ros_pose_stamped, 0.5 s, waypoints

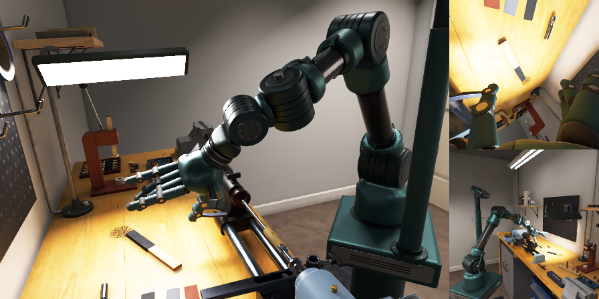R 413 568 126, 62 18 -77, 45 72 53, 115, tips 0 -59 150, 35 103 129, 12 74 147, -12 74 147, -35 103 129. Camera 35 1027 447, 45 -83 -32, -89 -46 -5
pose: {position: {x: 0.4132, y: 0.5682, z: 0.1264}, orientation: {x: 0.318, y: 0.884, z: 0.200, w: 0.277}}
gripper: {position: 0.1146}
thumb: {thumb_x: 0.0000, thumb_y: -0.0592, thumb_z: 0.1503}
index: {index_x: 0.0345, index_y: 0.1026, index_z: 0.1292}
middle: {middle_x: 0.0115, middle_y: 0.0737, middle_z: 0.1467}
ring: {ring_x: -0.0115, ring_y: 0.0737, ring_z: 0.1467}
little: {little_x: -0.0345, little_y: 0.1026, little_z: 0.1292}

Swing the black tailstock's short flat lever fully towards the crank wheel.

pose: {position: {x: 0.4181, y: 0.5436, z: 0.1244}, orientation: {x: 0.315, y: 0.889, z: 0.189, w: 0.274}}
gripper: {position: 0.1261}
thumb: {thumb_x: 0.0000, thumb_y: -0.0944, thumb_z: 0.1334}
index: {index_x: 0.0345, index_y: 0.1029, index_z: 0.1291}
middle: {middle_x: 0.0115, middle_y: 0.0736, middle_z: 0.1467}
ring: {ring_x: -0.0115, ring_y: 0.0736, ring_z: 0.1468}
little: {little_x: -0.0345, little_y: 0.1029, little_z: 0.1291}
